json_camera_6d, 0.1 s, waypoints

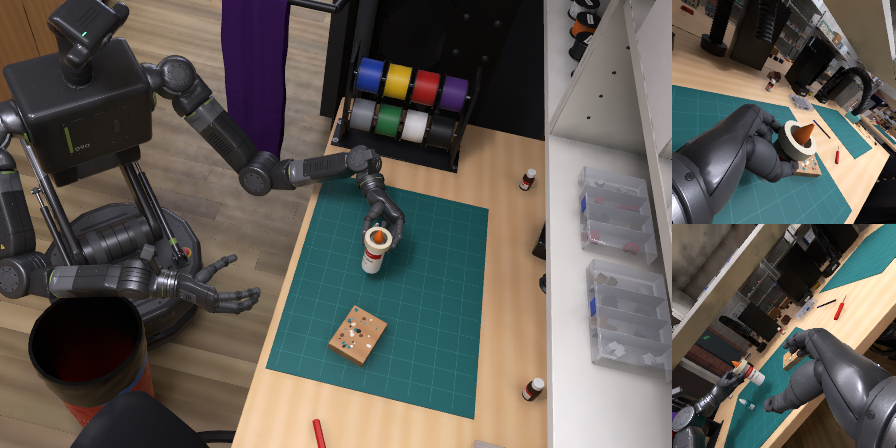R -201 112 1329, 83 -34 44, 54 67 -50, 88, tips 15 -5 124, 21 98 125, 4 98 125, -12 99 122, -28 99 105. L 97 47 1433, -36 87 -32, -93 -33 14, 26, tips 15 -18 124, 15 -73 125, 6 -45 63, -10 -43 56, -22 -42 51. Camera 2030, 11 -62 -78
{"right": {"position": [-0.201, 0.112, 1.329], "rotation": [0.126, -0.655, -0.745, 0.544, 0.674, -0.500], "gripper": 0.088, "thumb": [0.015, -0.005, 0.124], "index": [0.021, 0.098, 0.125], "middle": [0.004, 0.098, 0.125], "ring": [-0.012, 0.099, 0.122], "little": [-0.028, 0.099, 0.105]}, "left": {"position": [0.097, 0.047, 1.433], "rotation": [-0.014, -0.352, -0.936, -0.932, -0.333, 0.139], "gripper": 0.026, "thumb": [0.015, -0.018, 0.124], "index": [0.015, -0.073, 0.125], "middle": [0.006, -0.045, 0.063], "ring": [-0.010, -0.043, 0.056], "little": [-0.022, -0.042, 0.051]}}

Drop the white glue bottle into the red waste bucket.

{"right": {"position": [-0.165, 0.133, 1.356], "rotation": [0.095, -0.694, -0.714, 0.520, 0.646, -0.559], "gripper": 0.087, "thumb": [0.015, -0.005, 0.124], "index": [0.021, 0.098, 0.125], "middle": [0.004, 0.098, 0.125], "ring": [-0.012, 0.099, 0.122], "little": [-0.028, 0.099, 0.106]}, "left": {"position": [0.028, 0.066, 1.409], "rotation": [-0.067, -0.375, -0.925, -0.840, -0.479, 0.255], "gripper": 0.010, "thumb": [0.017, -0.037, 0.120], "index": [0.017, -0.054, 0.121], "middle": [0.006, -0.045, 0.063], "ring": [-0.010, -0.043, 0.056], "little": [-0.021, -0.041, 0.051]}}
